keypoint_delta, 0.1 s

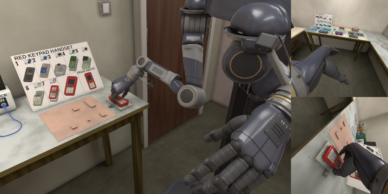R -154 545 960, -33 86 39, -76 0 -65, 35, tips 15 12 124, 16 79 125, 6 44 72, -9 40 64, -22 39 58. L 93 265 258, -64 72 27, 44 5 90, 96, tips 15 12 123, 21 -106 124, 4 -106 125, -13 -107 122, -28 -104 102. Base. Camera 1401, -1 49 87, 100 1 0

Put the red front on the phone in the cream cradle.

R500501499497500497504500503t500502500i500498500m500500500r500500500l500500500 L500500500 B500500500
